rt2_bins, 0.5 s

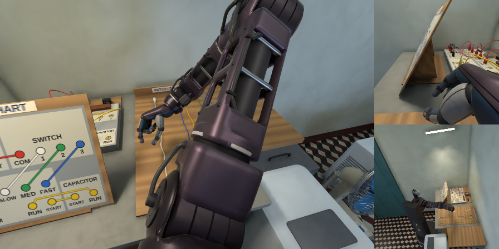R 235 -400 114, 7 67 -74, 99 3 11, 12, tips 13 22 104, 13 56 105, 6 37 62, -9 34 56, -18 33 50. Base. Head -80 42. Camera 64 -86 485, 13 -73 -67, -98 -17 0

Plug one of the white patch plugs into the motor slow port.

0 92 156 89 132 148 189 217 128 128 128 128 128 128 128 128 128 128 128 128 128 128 128 128 128 128 128 128
